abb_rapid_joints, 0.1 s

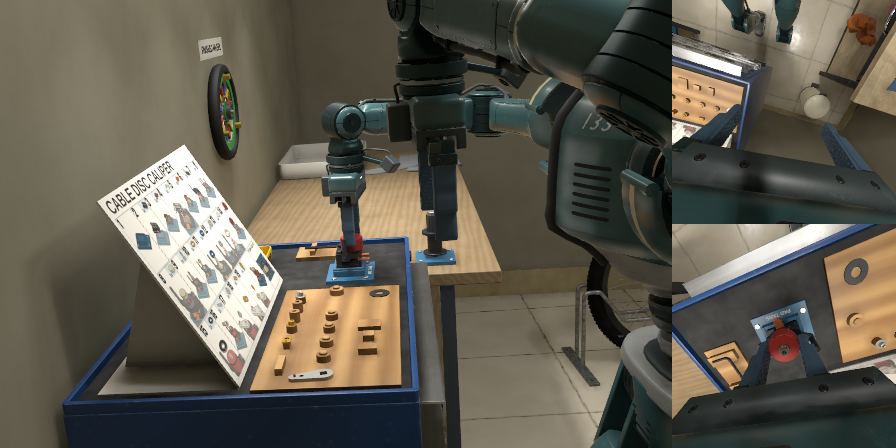R joints 78 78 -75 105 89 -94 39, 411 -410 76, 0 0 -100, 20 98 0, 39. L joints 133 50 -98 120 -54 98 -110, 326 183 263, 0 0 -100, 0 100 0, 110. Torso joints 459. Base. Camera 419 953 466, 1 -97 -26, -100 1 -8
T_ROB_R: MoveAbsJ [78.4,77.6,-74.9,104.8,88.5,-94.3,38.5], vmax, fine, tool0;
T_ROB_R: g_MoveTo 39.2;
T_ROB_L: MoveAbsJ [132.5,50.3,-98.1,119.5,-54.3,98.4,-110.0], vmax, fine, tool0;
T_ROB_L: g_MoveTo 110.0;
Set_torso [459.1];
Set_base [0.0,0.0,0.0];

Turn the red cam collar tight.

T_ROB_R: MoveAbsJ [78.2,77.6,-74.7,104.8,88.5,-94.3,44.5], vmax, fine, tool0;
T_ROB_R: g_MoveTo 33.2;
